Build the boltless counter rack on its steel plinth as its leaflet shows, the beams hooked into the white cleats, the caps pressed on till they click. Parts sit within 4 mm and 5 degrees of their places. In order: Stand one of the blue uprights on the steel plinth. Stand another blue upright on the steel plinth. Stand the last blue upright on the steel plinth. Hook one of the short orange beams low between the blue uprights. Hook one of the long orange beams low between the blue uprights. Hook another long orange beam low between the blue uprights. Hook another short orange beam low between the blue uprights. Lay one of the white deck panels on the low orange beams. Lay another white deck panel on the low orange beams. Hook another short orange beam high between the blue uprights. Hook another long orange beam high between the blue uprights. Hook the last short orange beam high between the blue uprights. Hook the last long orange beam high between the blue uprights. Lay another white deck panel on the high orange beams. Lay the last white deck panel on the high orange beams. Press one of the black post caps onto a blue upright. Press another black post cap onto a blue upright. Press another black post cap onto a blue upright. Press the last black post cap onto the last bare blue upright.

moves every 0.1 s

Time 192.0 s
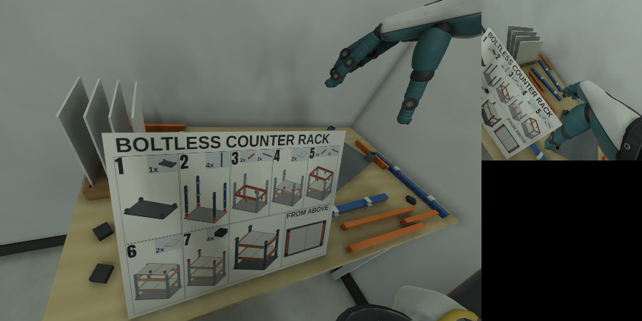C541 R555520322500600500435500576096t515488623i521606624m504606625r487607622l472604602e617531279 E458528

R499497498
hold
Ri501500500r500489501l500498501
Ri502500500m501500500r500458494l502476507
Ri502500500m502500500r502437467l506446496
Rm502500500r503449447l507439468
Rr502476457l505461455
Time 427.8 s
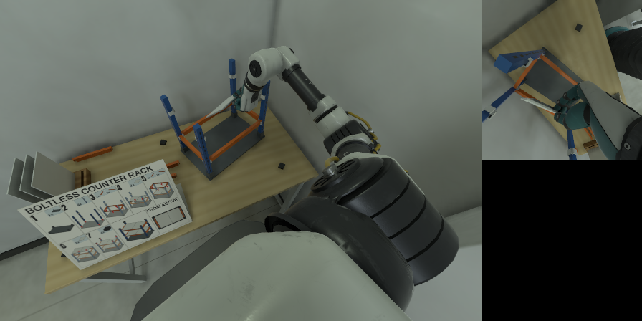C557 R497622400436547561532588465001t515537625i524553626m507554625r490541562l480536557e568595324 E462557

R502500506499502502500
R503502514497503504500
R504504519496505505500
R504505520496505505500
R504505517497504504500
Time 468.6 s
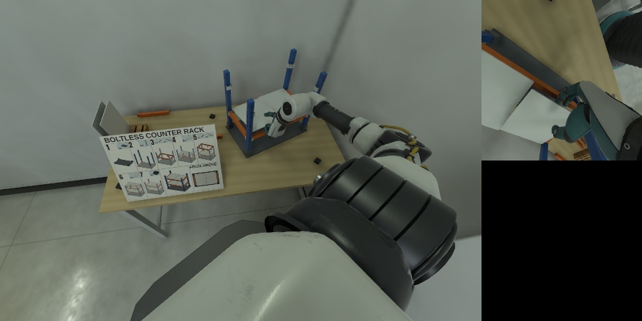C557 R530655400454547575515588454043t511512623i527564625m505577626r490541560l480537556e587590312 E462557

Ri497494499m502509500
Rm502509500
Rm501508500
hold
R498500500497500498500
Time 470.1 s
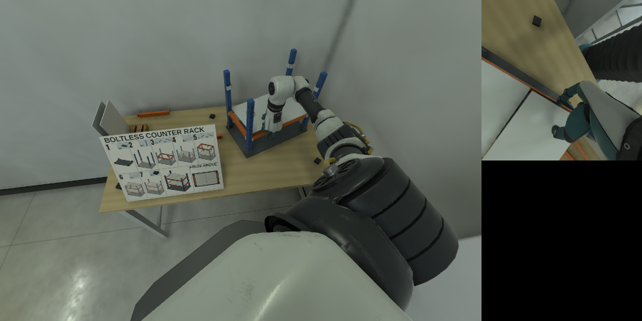C557 R530661401467580550530559425048t511512623i525559624m507591626r490541560l480537556e564598324 E462557

R501501497496500497500
R502502495
R503503494
R502504495
R501504495
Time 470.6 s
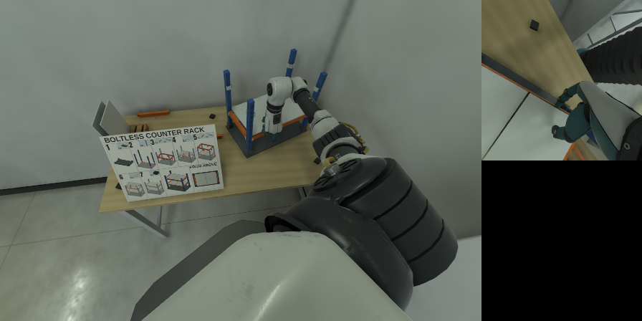C557 R531663400469583547532555423048t511512623i525559624m507591626r490541560l480537556e562599324 E462557

R502501494i500499500
R503496492t500500501m498500500
R505488491
R504483489t500499501m497500500
R505480490m498500499
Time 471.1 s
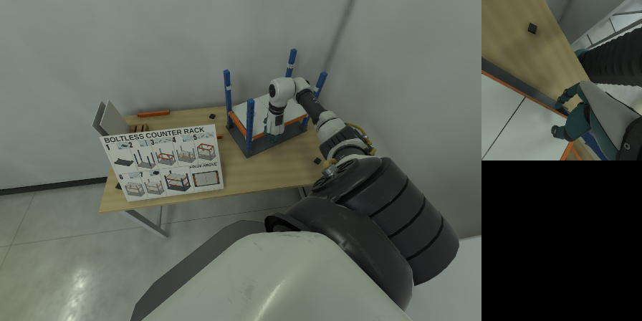C557 R532661396469583547532556423047t511512624i524558624m505591626r490541560l480537556e567598322 E462557

R504480490
R503485493
R501491495
R500496498
hold
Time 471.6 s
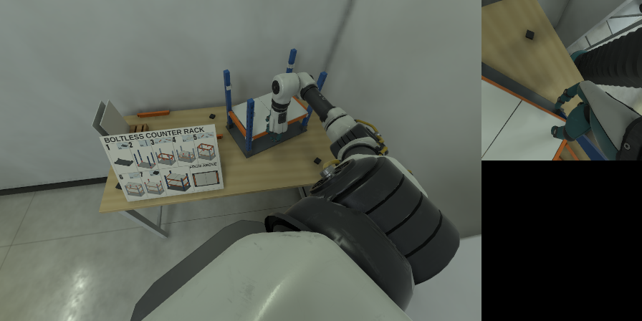C557 R534656394469583547532556423048t511511624i524558624m504591625r490541560l480537556e572596321 E462557

hold
hold
hold
R510495500501499498500t504511500i499508501m502490500r500499506l499502504
R522491502502498495500t504513500m502488500
R536485504503497492500t503513500m502488500
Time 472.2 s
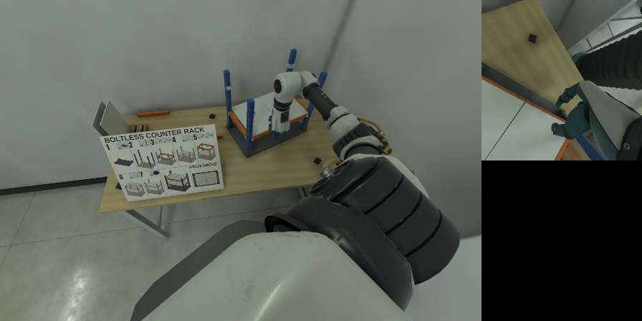C557 R538654394471583548534556424039t514519625i524563625m506583625r490540565l479538559e574594321 E462557

R542481504504496490500t501505500m501488500
R546476505505494488500t500504500m500488500
R546473505505492487500t500501500m500498500
R546468505504491486500t501512497i500495499m500498499r500501498l501501499
R543465506504490485500t500502500i500501500m500496500r499500500l500501500
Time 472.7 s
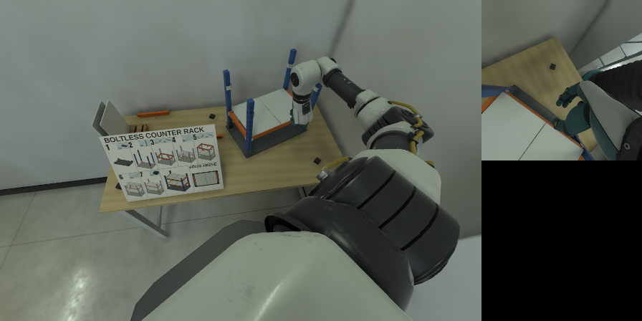C557 R559644397482584551552552433026t515527624i523565625m506572625r490540566l479539559e586580320 E462557

R538463506503489485500t501508498i500497499m500494499r500500499l500500499
R533463506503489485500t502515495i499493498m500490497r500500497l500500498
R526464505502489486500t500501500i500500501m500499500r500500501l501500500
R519467504501490487500t499492502i500504501r500500501
R512475503500492490500m500503502r500500502l500500502
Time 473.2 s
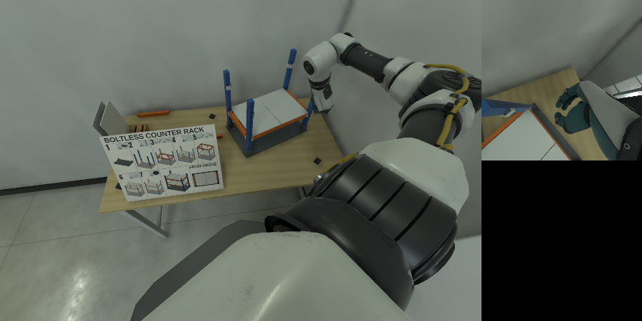C557 R575628400492585552574540446014t516534623i523563625m506565624r490540566l479539559e592559321 E462557

R507482502500494493500
R503490500500497496500
R501494499
R500497498500500499500
hold
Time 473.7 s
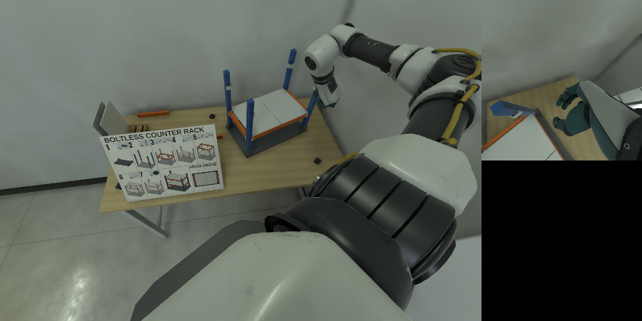C557 R577623401495585552580535450023t515528624i523565625m506566625r490540566l478539560e593554322 E462557

hold
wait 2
R500497499500499499500
R501491500500497497500
R503482502500493493500
R503472504500489489500
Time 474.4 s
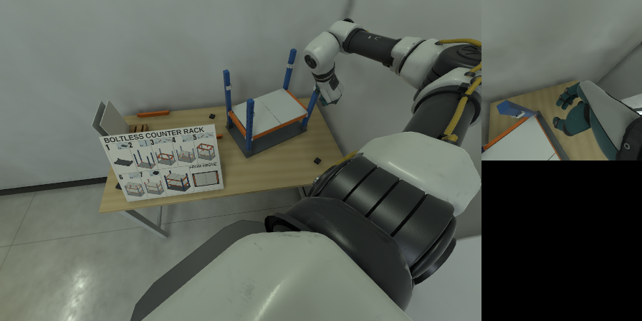C557 R578619402497586552585530455023t515528624i523565625m506566625r490540566l478539560e592550322 E462557

R501466504499486485500
R497465504498485484500
R495470503497487486500
R495479502498490490500
R497489501
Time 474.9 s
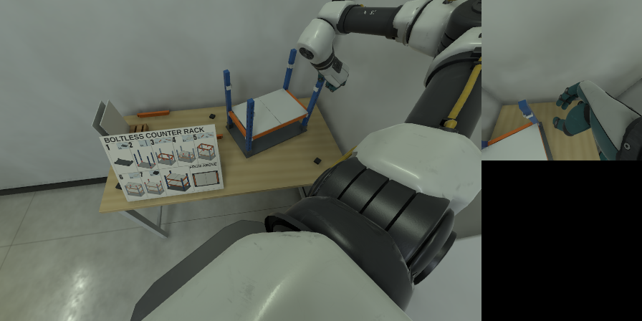C557 R577606404506587549596509474023t515528624i523565625m506566625r490540566l478539560e588535325 E462557

hold
hold
hold
hold
R495493499499497497500
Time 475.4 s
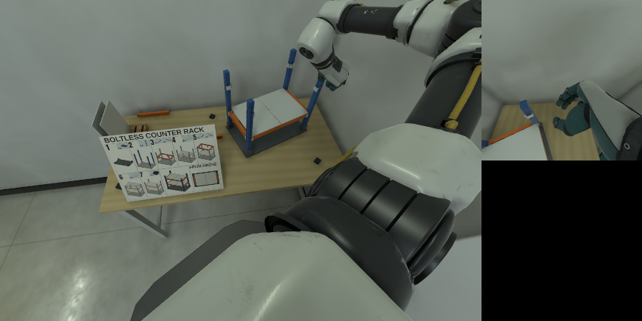C557 R577606404505587549596509474023t515528624i523565625m506566625r490540566l478539560e588535325 E462557

R493489500498494493500
R488484501496490490500
R485483501496488488500
R481483501495487488500
R479485500494486487500
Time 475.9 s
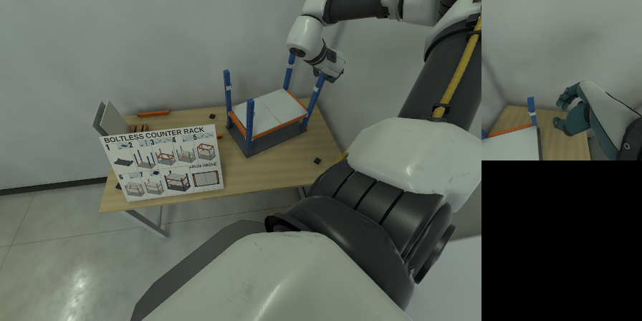C557 R571600405512588545599490492023t515528624i523565625m506566625r490540566l478539560e580523328 E462557

R477488500494486487500
R476490499493486487500
R474493497493487487500
R474495496493487487500
R474498495493487488500
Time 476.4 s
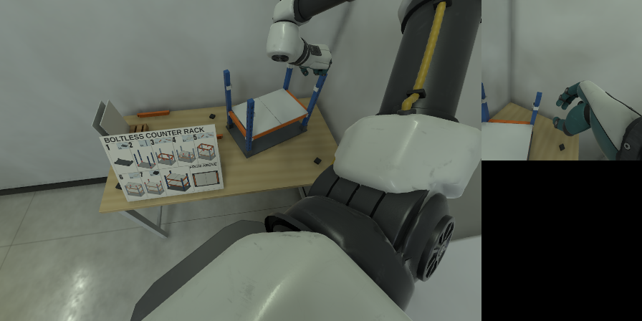C557 R561597404522589539595471514023t515528624i523565625m506566625r490540566l478539560e564512333 E462557

R477499495493488490500
R482500495494491492500
R487500495496494494500
R493500497498497497500
R496499498
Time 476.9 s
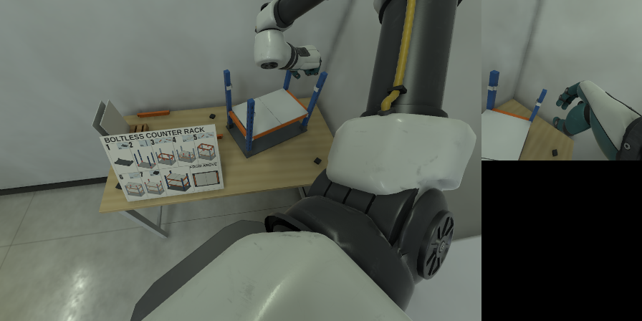C557 R554598403528589535587461529023t515528624i523565625m506566625r490540566l478539560e553509335 E462557

hold
hold
R500498498
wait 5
R500498498
hold
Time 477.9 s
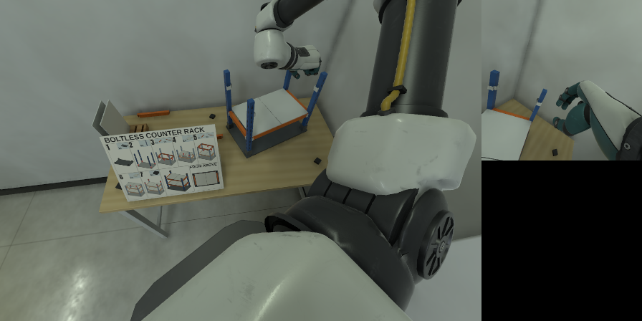C557 R554598402528589535587461529023t515528624i523565625m506566625r490540566l478539560e553509335 E462557

hold
hold
B501500502
B506500507
B514501515
B522502524
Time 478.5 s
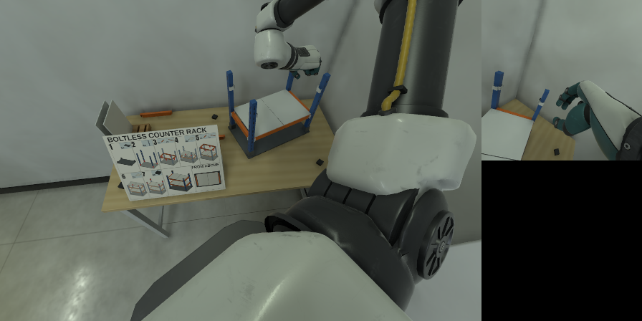C557 R553597403527589535588462529023t515528624i523565625m506566625r490540566l478539560e552509336 E462557

B529503533
B535504540
B540504546
B544505550
B547505554
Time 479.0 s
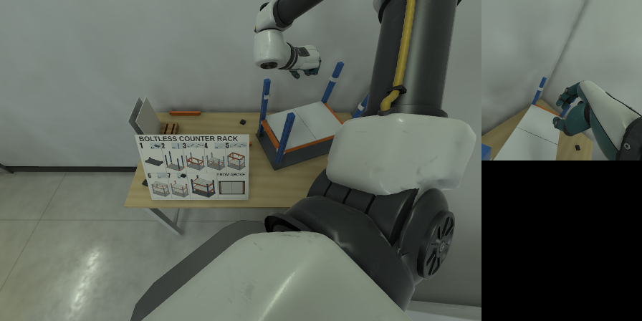C557 R553597402528589535587461529023t515528624i523565625m506566625r490540566l478539560e553509335 E462557

B549506556
B550506557
B550506557
B548505554
B545505551
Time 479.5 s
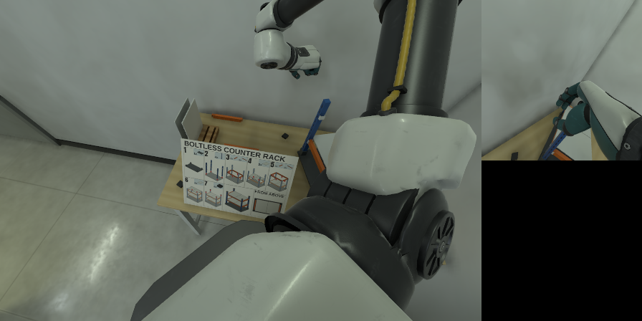C557 R554598402528589535587461529023t515528624i523565625m506566625r490540566l478539560e553508334 E462557

B541504547
B535504540
B530503534
B523502526
B515501518
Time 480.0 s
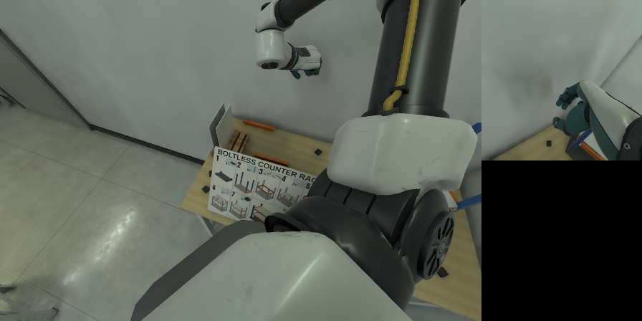C557 R554598402528589535587461529023t515528624i523565625m506566625r490540566l478539560e553509335 E462557

B508501509
hold
hold
hold
hold
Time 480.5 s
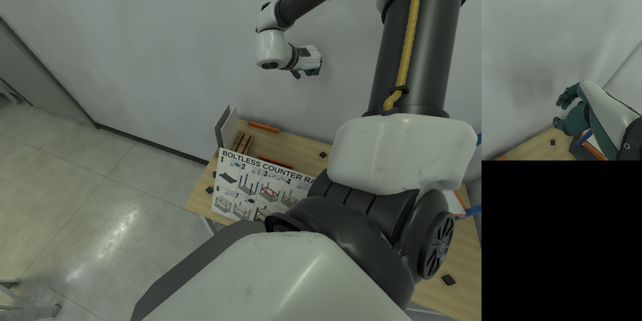C557 R554597402528589535588462529023t515528624i523565625m506566625r490540566l478539560e553509335 E462557

hold
hold
hold
hold
hold
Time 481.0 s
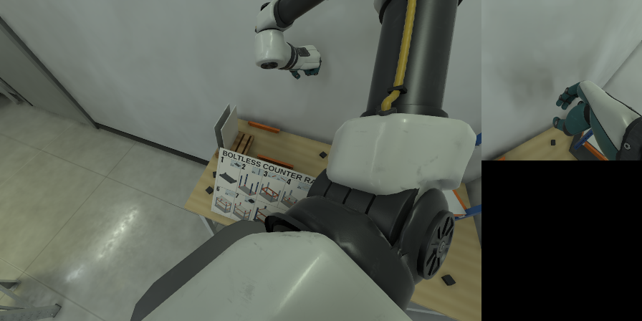C557 R554598402528589535587461529023t515528624i523565625m506566625r490540566l478539560e553509335 E462557

hold
R500501498
R499505499e502509501
R499511499e502515501
R499517499e502521500
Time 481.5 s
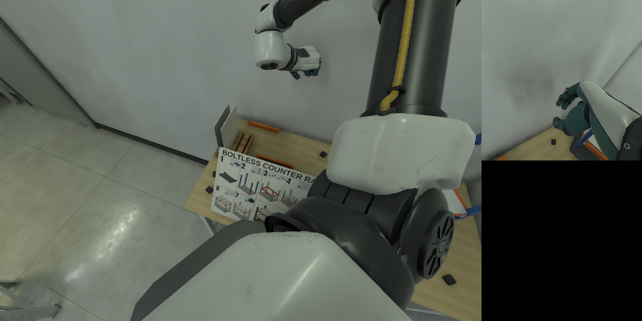C557 R554598402528589535588461529023t515528624i523565625m506566625r490540566l478539560e553509335 E462557

R500520499e503524500
R500523499e502526501
R500527498e500528503
R499525498e500526503
R499522498e501525502
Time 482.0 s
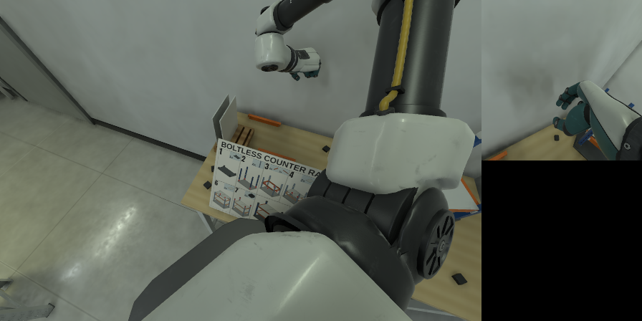C558 R554600402528589535588461529023t515528624i523565625m506566625r490540566l478539560e553511335 E462557

R499518499e504524501
R500519499e504525501
R500519499e504525501
R500521499e503525502
R500520499e503525502
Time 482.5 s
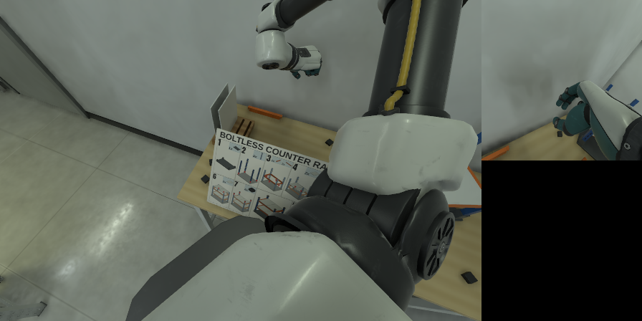C558 R555599400528589535587461529023t515528624i523565625m506566625r490540566l478539560e555509334 E462557

R500520498e503525502
R499518498e505523501
R499518498e505524501
R500520499e504526502
R500522499e504526503
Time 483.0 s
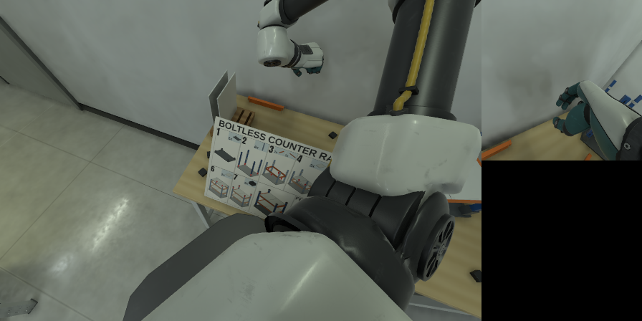C560 R557599398528589535587461529023t515528624i523565625m506566625r490540566l478539560e558509333 E462557

R500519499e505525502
R500518499500500499500e506524501
R500520498e506526502
R500523498e506528502
R499522498e507528502
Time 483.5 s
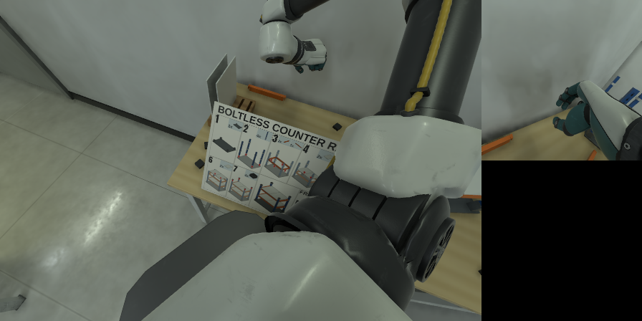C561 R560598395529589535587461529023t515528624i523565625m506566625r490540566l478539560e562511331 E462557

R500521499500500500500e508528502
R500521498e508528502
R500520499e509528502
R499520499e509529501
R500522499e510532502
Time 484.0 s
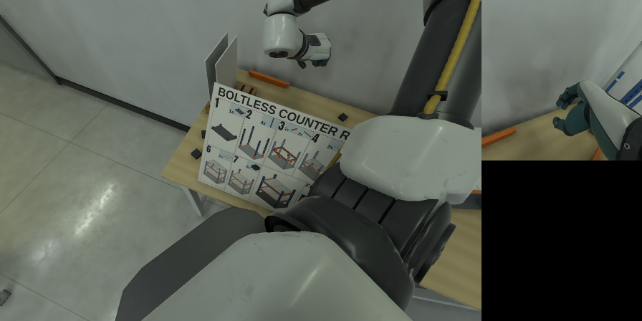C563 R564597391529589535587461529023t515528624i523565625m506566625r490540566l478539560e570510327 E462557

R500522498e512533501
R500520499e513534500
R500518498e517537499
R500515498e520538497
R500509498e517530497
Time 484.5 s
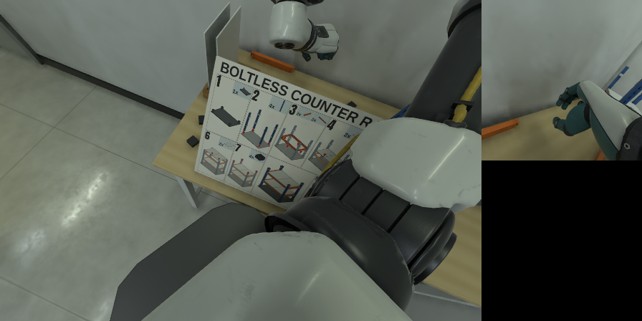C565 R569593385529589534587461529023t515528624i523565625m506566625r490540566l478539560e581513320 E462557

R500504498501500501500e510519498
Re504507500
R500499498
hold
hold
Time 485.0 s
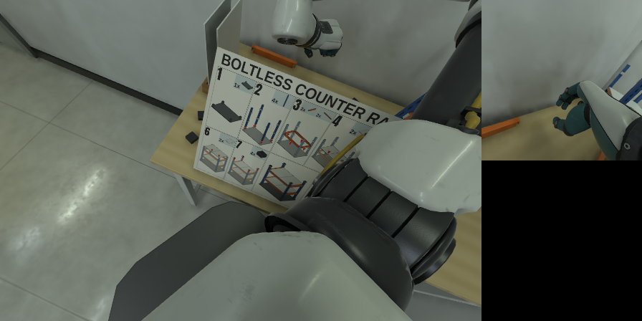C565 R569592384528589535588462528023t515528624i523565625m506566625r490540566l478539560e585515319 E462557

E493495
E470479
E437455
E405430
E385416
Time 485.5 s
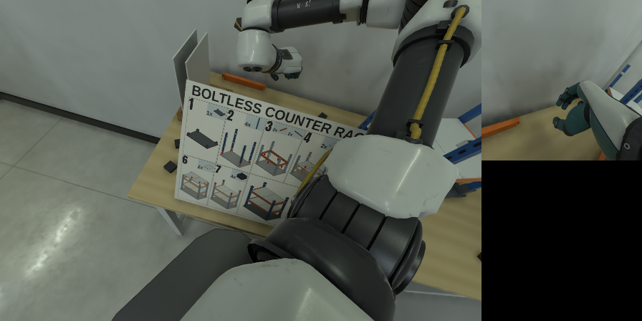C556 R539594392521589540581461545023t515528624i523565625m506566625r490540566l478539560e567517331 E450549

E384415
E403429
E438454
hold
hold
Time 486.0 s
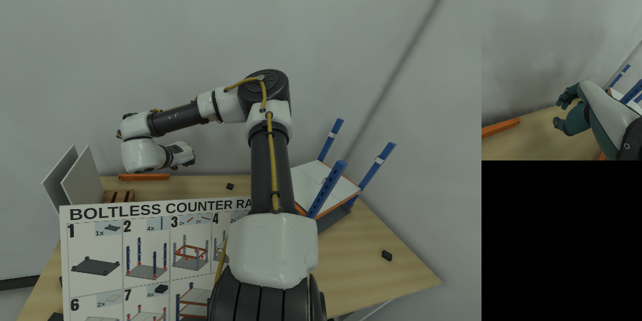C533 R467602389501589545553462575023t515528624i523565625m506566625r490540566l478539560e519524346 E425530

hold
hold
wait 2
R494502504500496499500
R487506509499491498500
R479510514498486496500
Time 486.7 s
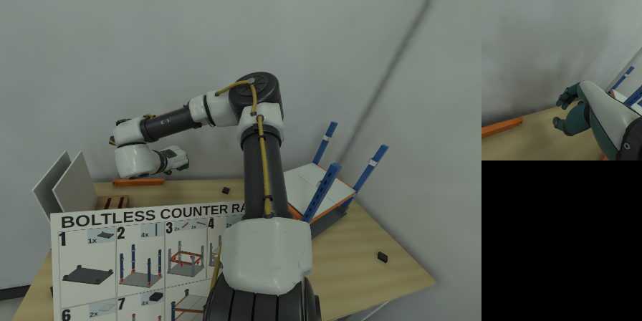C532 R462603389500590545549461578023t515528624i523565625m506566625r490540566l478539560e514524346 E424529

R475511515498483496500
R472512515498481495500
R471512513498480495500
R471512511498479495500
R472512510498479495500
